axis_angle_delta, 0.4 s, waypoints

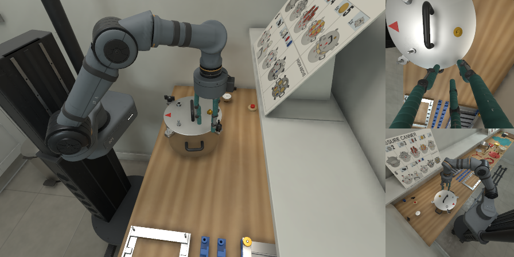R 477 135 186, -1 0 -100, 35 94 0, 55. Base. Camera 626 -389 712, -26 65 -72, 94 34 -4

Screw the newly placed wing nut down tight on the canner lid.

position: 3.3 1.9 0.1; rotation: 0.02 0.03 1.00 3.5
base: 0.0 0.0 0.0
